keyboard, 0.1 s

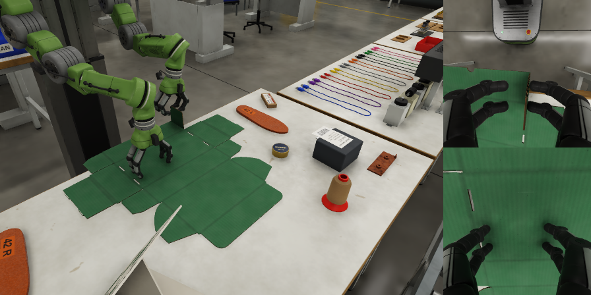R -211 646 768, 1 100 -1, 70 0 71, 90, tips 18 -53 147, 18 53 146, -18 54 147, -18 -53 147. L -183 605 1028, -15 99 -8, 68 16 71, 30, tips 18 25 129, 18 -21 128, -18 -21 128, -18 24 129. Base. Camera 663, 2 60 80, 100 -3 0

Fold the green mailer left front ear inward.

L> a9 f5 s9 l2 z16 ring 0 1 0
